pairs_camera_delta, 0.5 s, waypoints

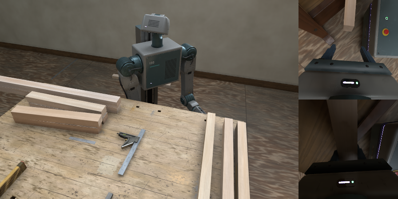R 79 554 1635, -3 81 59, -44 -54 72, 43. L 388 386 1695, -45 80 41, -43 -59 68, 80. Camera 1743, 0 -80 -60

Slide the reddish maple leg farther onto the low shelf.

R: position x=-80 y=+23 z=-40 rotation rx=-10.2 ry=-13.6 rz=+13.7 grip=-10 | L: position x=+0 y=+0 z=+0
